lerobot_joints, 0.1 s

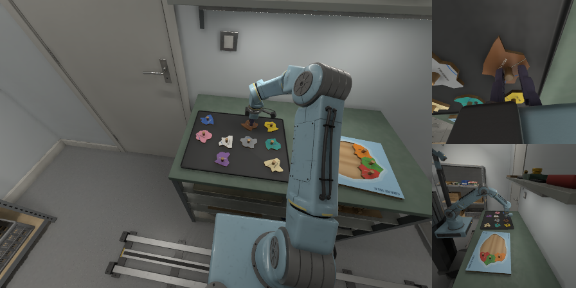R joints 4 49 21 86 -37 56 -82, 641 86 27, 1 0 -100, 100 4 1, 22. Torso joints 538. Base. Camera 14 194 637, 61 8 -79, 13 -99 0
{"j1.pos": 4.4, "j2.pos": 49.3, "j3.pos": 21.2, "j4.pos": 86.2, "j5.pos": -36.7, "j6.pos": 56.3, "j7.pos": -82.4, "grip.pos": 31, "t1.pos": 537.5, "forward.pos": 0.0, "left.pos": 0.0, "turn_left.pos": 0.0}

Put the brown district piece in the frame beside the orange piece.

{"j1.pos": 4.5, "j2.pos": 49.3, "j3.pos": 21.2, "j4.pos": 86.2, "j5.pos": -36.7, "j6.pos": 56.4, "j7.pos": -82.5, "grip.pos": 1, "t1.pos": 537.5, "forward.pos": 0.0, "left.pos": 0.0, "turn_left.pos": 0.0}
